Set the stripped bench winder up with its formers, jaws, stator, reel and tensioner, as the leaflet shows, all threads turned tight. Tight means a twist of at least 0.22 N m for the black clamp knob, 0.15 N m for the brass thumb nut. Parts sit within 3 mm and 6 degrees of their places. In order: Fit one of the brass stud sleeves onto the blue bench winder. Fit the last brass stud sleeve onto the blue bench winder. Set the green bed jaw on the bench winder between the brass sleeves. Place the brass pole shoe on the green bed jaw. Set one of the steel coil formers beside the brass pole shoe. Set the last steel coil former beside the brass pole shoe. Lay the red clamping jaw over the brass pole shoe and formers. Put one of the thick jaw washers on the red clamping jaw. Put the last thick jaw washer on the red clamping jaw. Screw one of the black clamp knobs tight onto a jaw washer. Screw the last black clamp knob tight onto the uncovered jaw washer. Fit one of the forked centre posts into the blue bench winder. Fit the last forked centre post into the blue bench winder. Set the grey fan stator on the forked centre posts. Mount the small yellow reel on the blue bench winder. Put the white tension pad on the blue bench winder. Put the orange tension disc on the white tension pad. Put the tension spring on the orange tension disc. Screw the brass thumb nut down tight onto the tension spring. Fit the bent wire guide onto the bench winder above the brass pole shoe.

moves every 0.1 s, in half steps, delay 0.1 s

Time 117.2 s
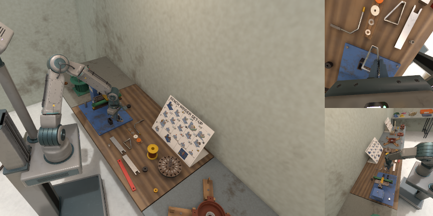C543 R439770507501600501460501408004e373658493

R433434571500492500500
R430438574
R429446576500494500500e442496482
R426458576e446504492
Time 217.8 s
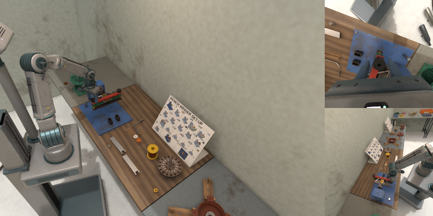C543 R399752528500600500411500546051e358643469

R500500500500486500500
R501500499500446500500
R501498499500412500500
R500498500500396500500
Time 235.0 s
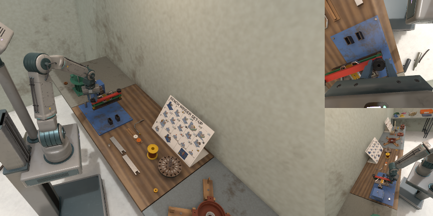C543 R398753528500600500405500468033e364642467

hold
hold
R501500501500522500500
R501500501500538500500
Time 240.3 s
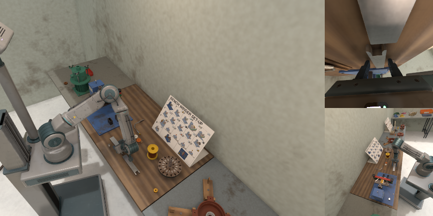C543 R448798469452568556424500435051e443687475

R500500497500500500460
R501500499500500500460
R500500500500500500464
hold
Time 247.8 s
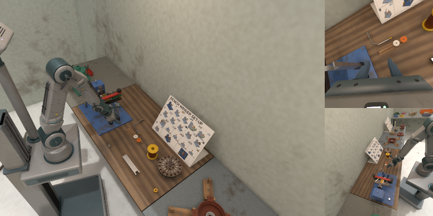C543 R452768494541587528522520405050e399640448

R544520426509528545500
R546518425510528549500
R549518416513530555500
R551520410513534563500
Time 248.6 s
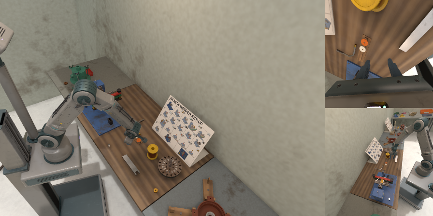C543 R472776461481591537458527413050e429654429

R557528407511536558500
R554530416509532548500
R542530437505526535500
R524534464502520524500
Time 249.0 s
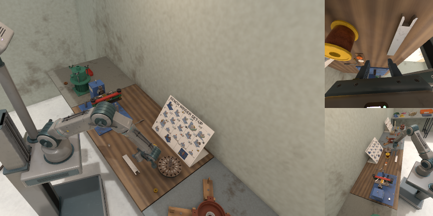C543 R485782441457574552429508430050e449676418

R510528487500512511500
R503514497500504503500
R503502500500500500500
hold
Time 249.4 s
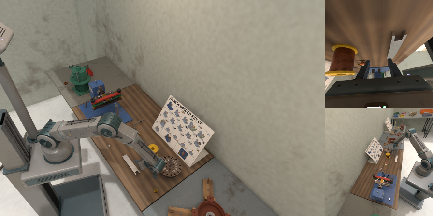C543 R488787436454568557422500437050e454685414

hold
B496500500
B484500500
R497498500 B470500500
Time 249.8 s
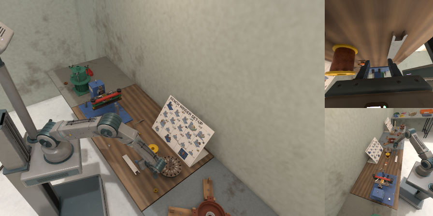C543 R488787436454568557422500437050e453686414

B464500500
B471500501
B486500501
hold
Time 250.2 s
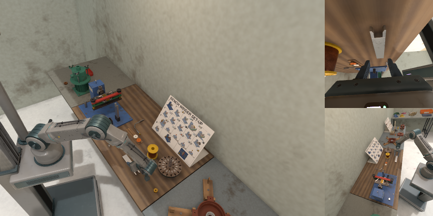C543 R474787431454568557422500437050e440685410

hold
hold
hold
hold
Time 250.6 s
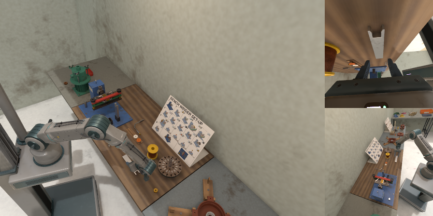C543 R475787432454568557422500437050e441686410

hold
R500514500
R497528500500502500500
R499538501
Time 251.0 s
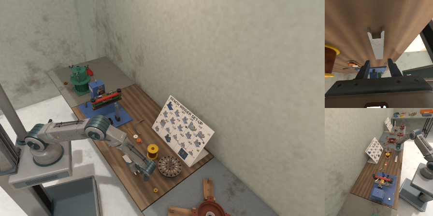C543 R475789431454568557422500437050e441686410

R497538500
R500534500
R500526500
R499516501
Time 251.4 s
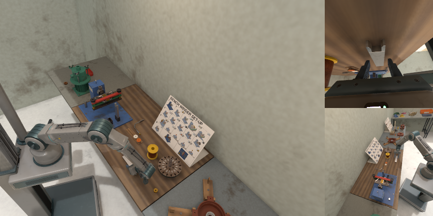C543 R475797431454568557422500438050e443691409

R499508501
hold
hold
R500500500500500500460
R500500500500500500460
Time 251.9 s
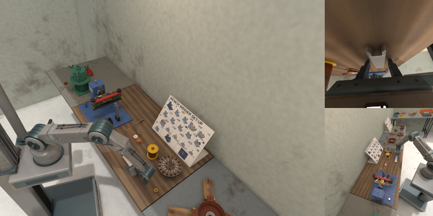C543 R475798432454568557422500438050e444693409

R500500500500500500460
R500500500500500500490
R500500500500500500490
R500500500500500500490
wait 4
R500480500499498499500
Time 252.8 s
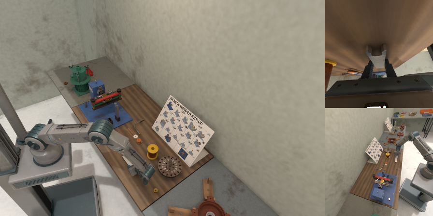C543 R475798432454568557422500438031e444693409

R497460503496494496500
R486454520491486492500
R472460540487480487500
R458462563483472480500
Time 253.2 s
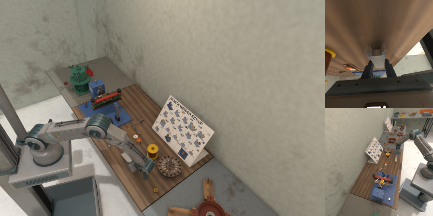C543 R473791434454573551426500432031e441686412

R449460578478464473500
R444460585477456466500
R444460588478452459500
R447462588481448456500
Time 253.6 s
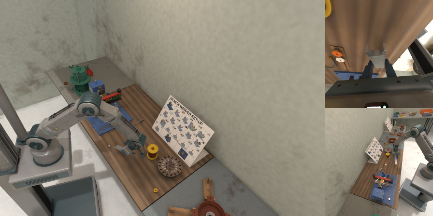C543 R461782453464590522452503412031e425662433

R450462591484446454500
R454462595490446451500
R454462598494446449500
R454462601499448449500
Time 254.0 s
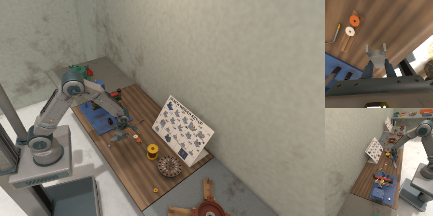C543 R452776471490599506487505401031e409651444

R454464604504448450500
R454464604509448453500
R456466602512452456500
R459470594514460466500
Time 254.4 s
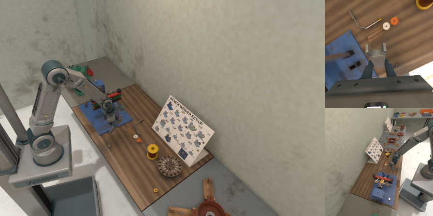C543 R442768493523597513527506404031e389643451

R461474582512468473500
R465478573512472476500
R464480571512474479500
R467486568511478483500
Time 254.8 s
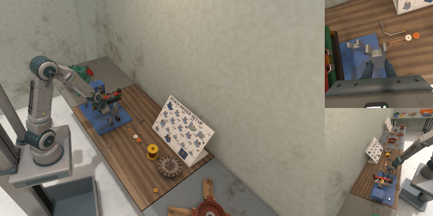C543 R434763510537588529551507414031e375641456

R477500550510482487500
R486514528507488490500
R494514511503494494500
hold
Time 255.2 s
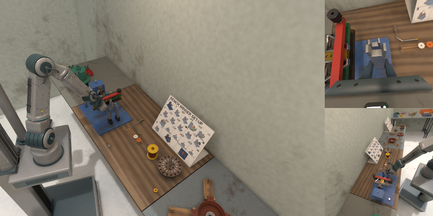C543 R429764519541583538561507421031e367643464

R501500499
hold
hold
R500502500501500499500
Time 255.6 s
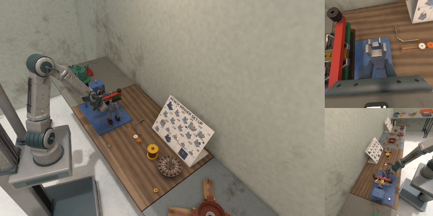C543 R429764519541583538561506421031e366643466

R501508499
R501510499
R503510500
R501508499
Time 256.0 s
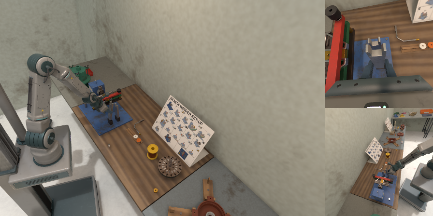C543 R429766519541582539561507421031e366644467

R500508500
R503504500
R506500500
R507500499
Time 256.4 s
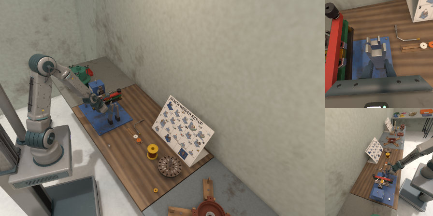C543 R430767519541582539561506421031e367645469

R507500499
R506502500
R506504500501500496500
R499506499503500489500e458516537
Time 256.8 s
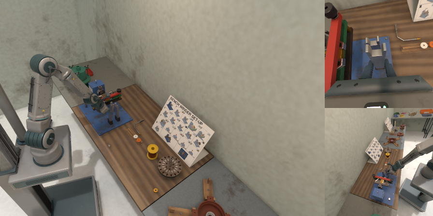C543 R430768519540583539561507421031e369645469

R490506496505500480500
R484510496505500474500
R484510496504500479500
R490504496501500487500
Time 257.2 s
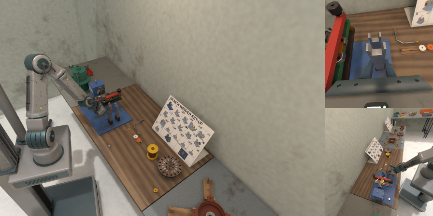C543 R427770519552574543562501422031e353651480

hold
hold
R499498499500500500500
hold
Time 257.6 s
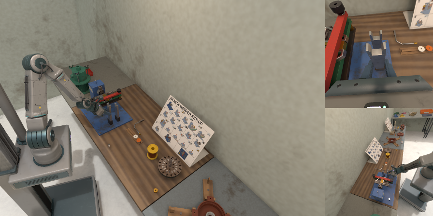C543 R427770519554572543562500422031e351652481

hold
R499516499
R499532499
R500540500
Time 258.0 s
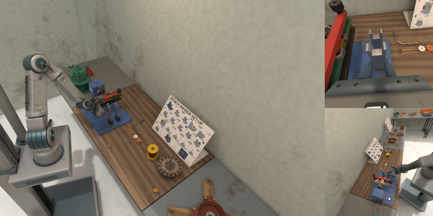C543 R427772518554572543562500422031e351653483

R500534500
R499518499
hold
hold
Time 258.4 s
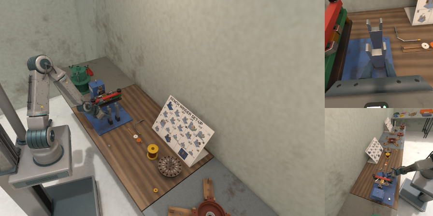C543 R427777519555572543562500422031e352658489

hold
R500504500500500503510
hold
hold
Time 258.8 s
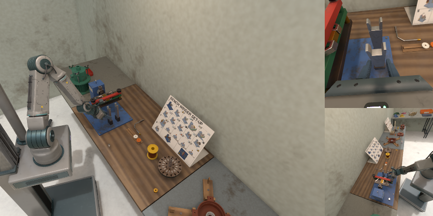C543 R427778519554572543562500422041e352659489

hold
R493488493
R479470482500502500500
R469444472497508503500
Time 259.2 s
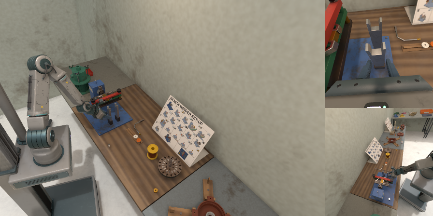C543 R426776518554572543562500422041e352658488

R464424468493518507500
R476412471492526511503
R491410477490528516500
R521420470490528518500
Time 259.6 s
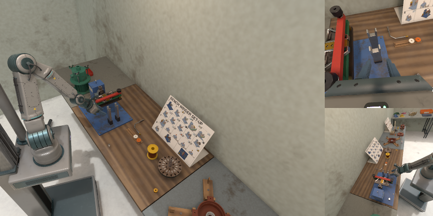C543 R420760511554578532551500414044e343646469

R556442451490526521500
R577470435490522521500
R581492431490518521500
R576502437492510520500e579494488
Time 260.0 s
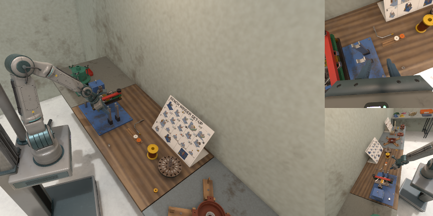C543 R432750501546587518535501406044e348639456

R567506446493504518500e572500495
R563508447495498520500e568504502
R569510441492492523500e568510513
R577510435490484524500e578518520
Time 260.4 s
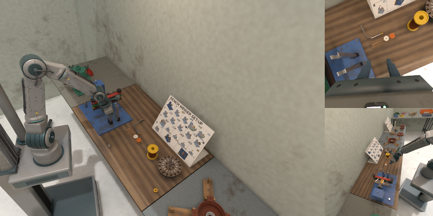C543 R446751489532594512534501406044e364638455

R585512430489476523500e588524522
R590512425489468523500e596532522
R594512421488460521500
R598510417486456520500
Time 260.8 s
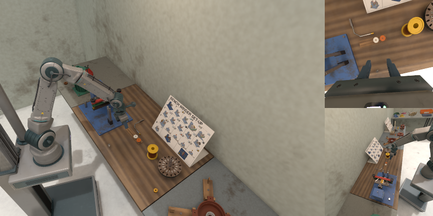C543 R464753474514599508552500414044e382644459

R601510414486456517500
R602510415487460513500
R604512417493474507500
R604510420e589558481
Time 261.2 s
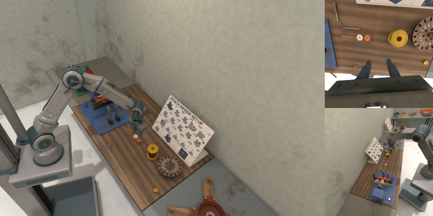C543 R486756457500600501575500434044e405654460

R604510420
R604510420499500499500
R604512420
R604512422
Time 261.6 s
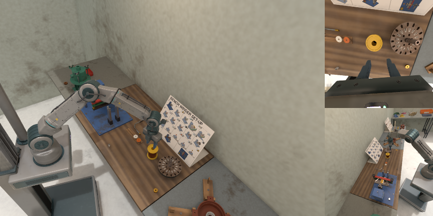C543 R508758440499600500576501435044e424668454

R594512430
R577516441
R552522461
R528528480
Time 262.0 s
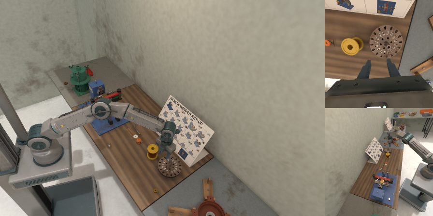C543 R526761426499600500576501435044e440685442

R511518494
R503506500
hold
hold
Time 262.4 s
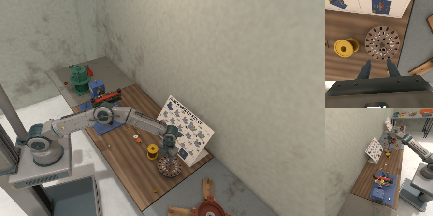C543 R529764424500600500576500435044e443691439

R500500497 B501500501
B509500501
B521500500
B529500500
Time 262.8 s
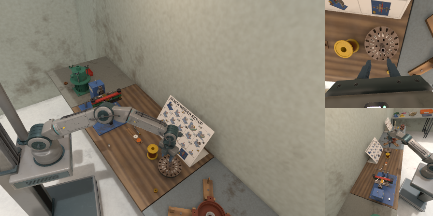C543 R530764425500600500576500435044e444690439

B524500500
hold
hold
hold
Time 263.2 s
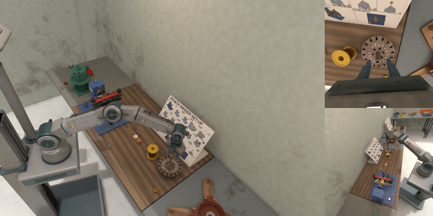C543 R539765428500600500576500435044e453691442

hold
hold
hold
R496518499
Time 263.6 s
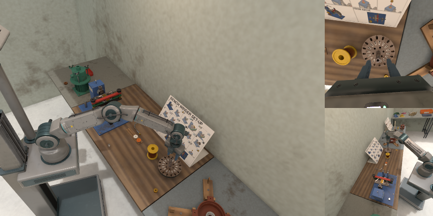C543 R538764428500600500576500435044e453690442

R494536500
R494548500
R497546500
R497544500
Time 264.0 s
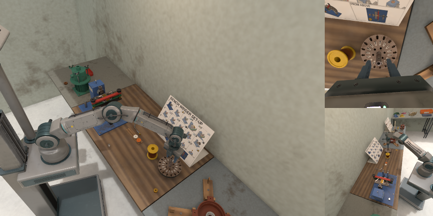C543 R537772428500600500576500435044e453692443

R500534500
R500522500
R500510500
R499504499
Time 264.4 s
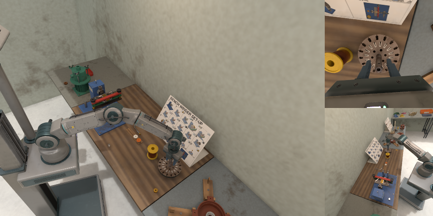C543 R537778428500600500576500435044e454694443

hold
R500500500500500500460
R500500500500500500460
R500500500500500500467
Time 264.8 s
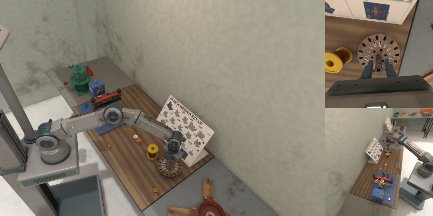C543 R537779427500600500576500435018e454695443

R500500500
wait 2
R500484500
R500464500
R500440500
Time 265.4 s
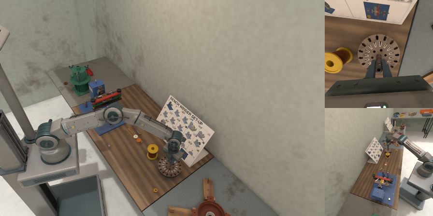C543 R537779427500600500576500435016e454694443

R497422500
R493414501
R490426504500502497500
R478436512499504496500
